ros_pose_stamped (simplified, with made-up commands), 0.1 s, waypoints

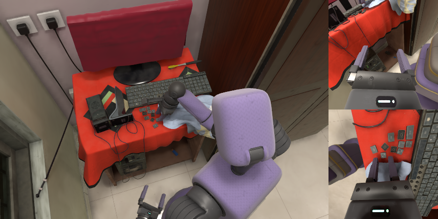R 421 -70 788, 14 34 -93, 92 -38 0, 23. L 212 142 718, 50 -85 -13, -81 -41 -42, 68. Camera 49 264 1786, 34 -33 -88, -67 -74 2
right_pose: {position: {x: 0.4207, y: -0.0701, z: 0.7880}, orientation: {x: -0.816, y: -0.546, z: -0.158, w: 0.104}}
right_gripper: {position: 0.0226}
left_pose: {position: {x: 0.2123, y: 0.1418, z: 0.7177}, orientation: {x: 0.555, y: -0.507, z: 0.630, w: 0.194}}
left_gripper: {position: 0.0680}

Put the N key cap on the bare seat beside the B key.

right_pose: {position: {x: 0.4212, y: -0.0687, z: 0.7843}, orientation: {x: -0.816, y: -0.546, z: -0.158, w: 0.104}}
left_pose: {position: {x: 0.2122, y: 0.1416, z: 0.7177}, orientation: {x: 0.555, y: -0.507, z: 0.630, w: 0.194}}
